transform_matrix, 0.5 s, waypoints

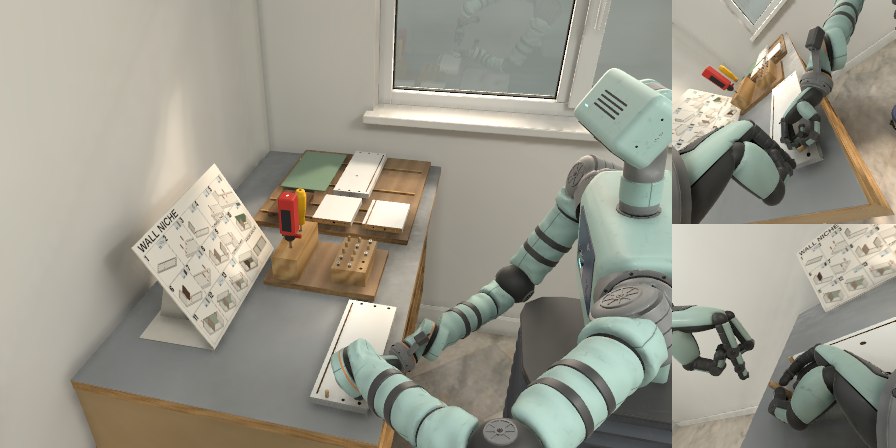R 489 181 37, 11 97 -22, 99 -13 -4, 0, tips 15 30 91, 16 46 91, 5 37 57. L 491 215 77, 0 0 -100, -39 92 0, 0, tips 18 -37 68, 14 -41 105, 5 -36 62. Base. Camera 329 927 912, 22 -82 -52, -97 -25 -2
right matrix: 0.070 0.991 0.114 0.489 0.212 -0.126 0.969 0.181 0.975 -0.044 -0.219 0.037; gripper: 0.000; thumb: 0.015 0.030 0.091; index: 0.016 0.046 0.091; middle: 0.005 0.037 0.057
left matrix: -0.921 -0.388 -0.002 0.491 -0.388 0.921 0.003 0.215 0.001 0.003 -1.000 0.077; gripper: 0.000; thumb: 0.018 -0.037 0.068; index: 0.014 -0.041 0.105; middle: 0.005 -0.036 0.062
base: 0.000 0.000 0.000

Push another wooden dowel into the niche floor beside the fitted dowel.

right matrix: 0.069 0.991 0.114 0.489 0.212 -0.126 0.969 0.181 0.975 -0.043 -0.219 0.036; thumb: 0.015 0.033 0.089; index: 0.017 0.043 0.089; middle: 0.005 0.036 0.056
left matrix: -0.940 -0.342 -0.002 0.489 -0.342 0.940 0.002 0.203 0.001 0.003 -1.000 0.053; thumb: 0.018 -0.038 0.068; middle: 0.005 -0.036 0.063
